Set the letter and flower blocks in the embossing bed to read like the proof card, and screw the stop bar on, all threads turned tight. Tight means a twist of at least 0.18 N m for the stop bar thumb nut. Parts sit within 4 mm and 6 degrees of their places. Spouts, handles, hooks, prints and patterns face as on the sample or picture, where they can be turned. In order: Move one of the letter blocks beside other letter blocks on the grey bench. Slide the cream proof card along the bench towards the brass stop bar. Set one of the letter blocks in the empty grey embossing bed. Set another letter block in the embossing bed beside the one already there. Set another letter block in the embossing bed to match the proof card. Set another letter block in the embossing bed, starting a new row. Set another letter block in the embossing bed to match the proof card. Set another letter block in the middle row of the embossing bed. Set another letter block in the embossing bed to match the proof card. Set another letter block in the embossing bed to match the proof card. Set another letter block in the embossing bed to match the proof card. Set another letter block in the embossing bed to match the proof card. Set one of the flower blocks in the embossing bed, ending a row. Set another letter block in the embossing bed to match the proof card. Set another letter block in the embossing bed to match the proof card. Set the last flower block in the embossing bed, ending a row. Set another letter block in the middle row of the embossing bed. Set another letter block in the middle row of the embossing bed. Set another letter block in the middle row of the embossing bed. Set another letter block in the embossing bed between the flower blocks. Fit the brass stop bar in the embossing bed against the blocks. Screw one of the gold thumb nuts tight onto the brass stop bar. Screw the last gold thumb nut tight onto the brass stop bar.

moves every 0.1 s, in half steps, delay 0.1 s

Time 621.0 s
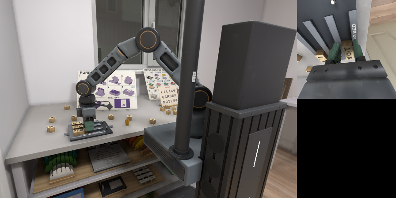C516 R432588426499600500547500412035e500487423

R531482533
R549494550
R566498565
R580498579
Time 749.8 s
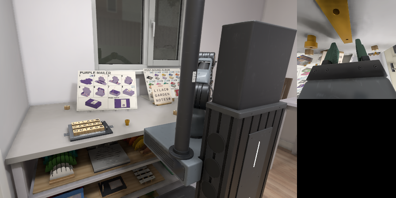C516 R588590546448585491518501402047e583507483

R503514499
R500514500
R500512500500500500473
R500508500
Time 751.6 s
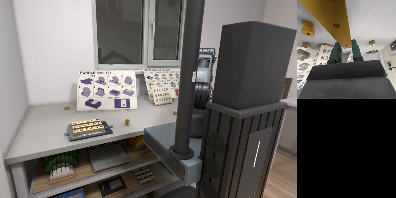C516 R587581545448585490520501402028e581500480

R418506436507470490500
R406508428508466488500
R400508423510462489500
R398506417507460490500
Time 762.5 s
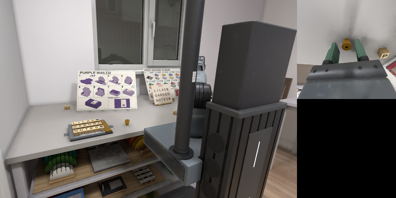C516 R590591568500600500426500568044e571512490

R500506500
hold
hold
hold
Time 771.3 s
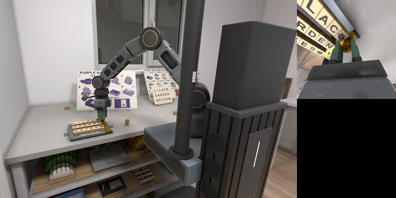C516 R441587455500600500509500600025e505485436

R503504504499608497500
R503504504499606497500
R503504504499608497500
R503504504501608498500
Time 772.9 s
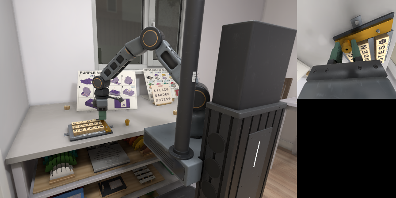C516 R441587456499600500526500403032e505485436

hold
hold
hold
R499498497500484500500
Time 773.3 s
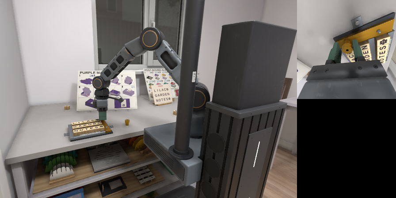C516 R441588456500600500525500403034e505485436

R498496495498464499500
R499496497500434500500
R500500500500408500500
R502500501500394500500
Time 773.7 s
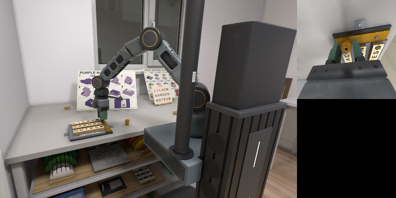C516 R441587455500600500557500418034e505485436

R502500501500392500500
R500500500499392502500
R500500500499392502500
R499500502500392500500
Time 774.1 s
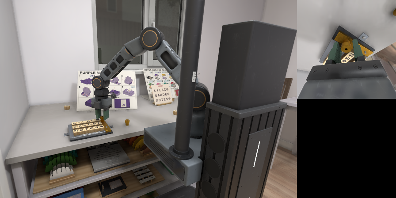C516 R441587455500600500598500481034e505485435

R499500502500390500500
R500500500500392500500
R500500500499392502500
R500498500499390502500
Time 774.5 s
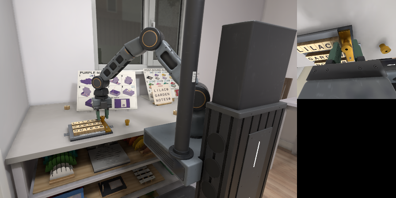C516 R441587455501600500583499556034e504485436

R500500500499392502500
R500500500500394500500
R502500501500394500500
R500500500499392502500
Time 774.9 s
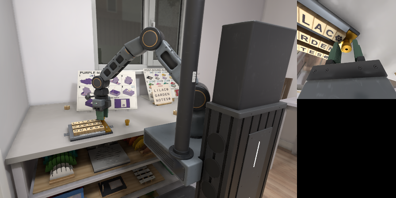C516 R441587455500600500520500598034e505485436

R500500500499390502500
R500500500502392501500
R500500500502392501500
R500500500499392502500
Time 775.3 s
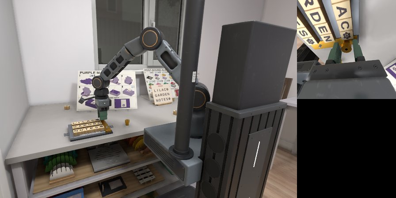C516 R441587455500600500444500583034e505485436

R500500500499390502500
R500500500500390500500
R500500500500394500500
R500500500499392502500
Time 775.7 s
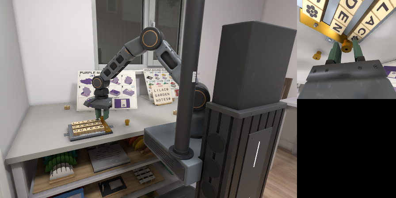C516 R441587455500600500402500519034e505485436

R502500501499392502500
R502498501500390500500
R500500500500400500500
R500500500499434502500
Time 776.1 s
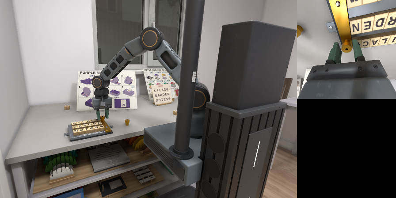C516 R441587455500600499417500445034e505485436

hold
R500500500500496500500
R500500500500500500487
hold
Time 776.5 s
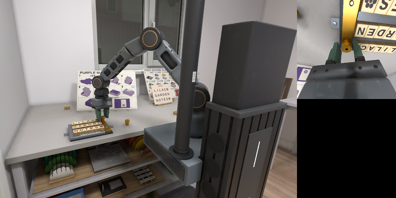C516 R441587455500600499429499430034e505485436

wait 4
R500500500500500500494
hold
hold
R500500500501542498500
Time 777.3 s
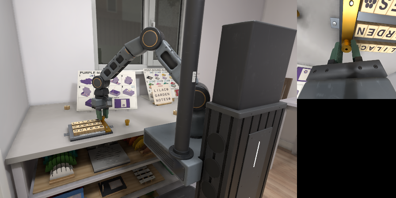C516 R441587455500600499429499430026e505485436

R500500500501584498500
R500500500501602498500
R500500500501604498500
R500500500499604497500
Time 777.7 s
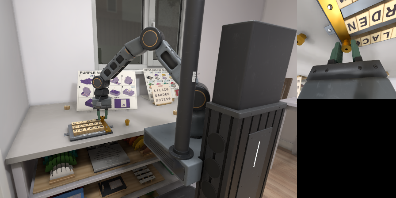C516 R441587455500600499405500469026e505485436

R500500500499598497500
R500500500499576497500
R500500500499550497500
R500500500499538497500
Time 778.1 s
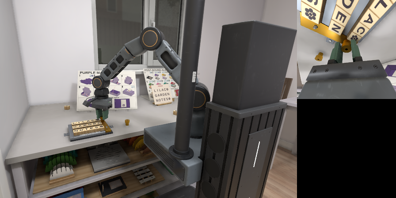C516 R441587455500600499408500539026e505485436

R500500500499536497500
R500500500501534498500
R500500500500538500500
R500500500498562499500
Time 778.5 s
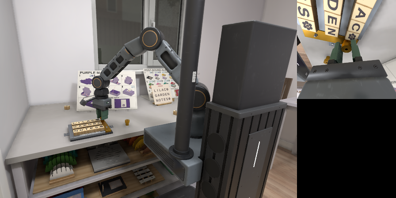C516 R441587455500600499421500562026e505485436

R500498500499586497500
R500498500499598497500
R500498500499602497500
R500498500498606499500
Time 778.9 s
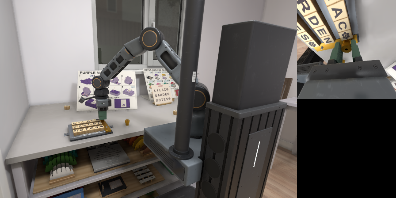C516 R441587455500600499471501596026e505485436

R500498500498606499500
R500498500498604499500
R500498500498604499500
R500498500498602499500
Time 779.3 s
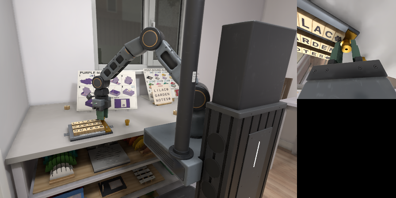C516 R441587455500600499545501589026e505485436

R500498500499602497500
R500498500499604497500
R500498500501600498500
R500498500500576500500
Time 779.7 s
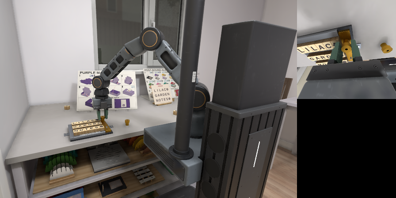C516 R441587455500600499593501536026e505485436

R500498500500552500500
R500498500500538500500
R500498500500534500500
R500498500501534498500
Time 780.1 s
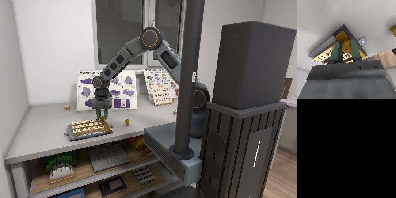C516 R441587455499600499600501499026e505485436

R500498500501538498500
R500498500498560499500
R500498500498586499500
R500498500499600497500
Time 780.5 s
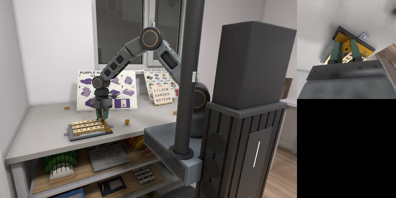C516 R441587455499600499595500470026e505485436

R500498500499598497500
R500498500499576497500
R500498500500552500500
R500498500500538500500
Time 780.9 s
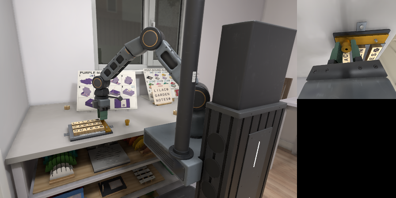C516 R441587455499600499554500416026e505485436

R500498500500534500500
R500498500500534500500
R500498500499532497510
R500498500498520499507
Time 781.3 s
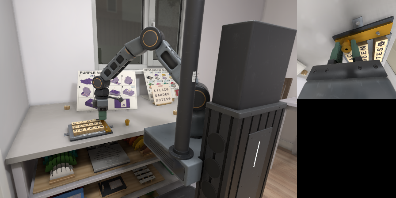C516 R441587455499600499531500405026e505485436

hold
R500498500500500500500
hold
hold
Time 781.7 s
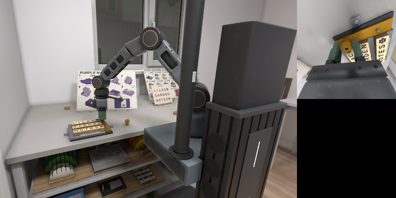C516 R441587455499600499525499403033e505485436

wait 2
R500502500500484500500
R502504501500464500500
R502502501500434500500
R500500500500410500500
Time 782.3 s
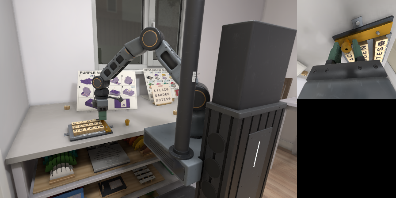C516 R441587455500600499537499407033e505485436

R500500500502394501500
R500500500499390502500
R500498500499392502500
R500500500500392500500
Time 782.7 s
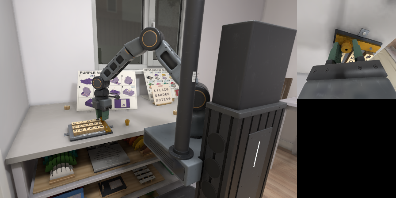C516 R441588455500600500588500453033e505485436

R500500500500392500500
R500500500500390500500
R500500500499392502500
R500500500499394502500
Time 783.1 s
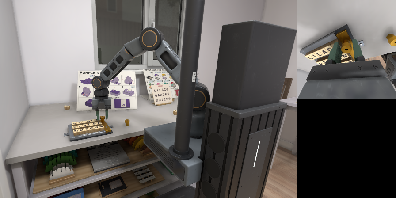C516 R441587455501600500595500530033e504485436

R500500500499392502500
R500500500500392500500
R500500500500392500500
R500500500499392502500
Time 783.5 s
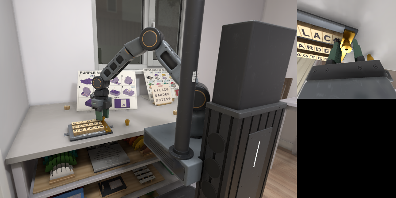C516 R441588455500600500547500588033e504485436

R502498501499392502500
R502498501502392501500
R500500500502390501500
R500500500499392502500
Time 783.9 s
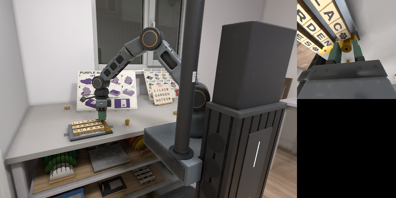C516 R441587455500600500481500598033e505485436

R500500500499394502500
R500500500500392500500
R500500500500392500500
R500500500500390500500
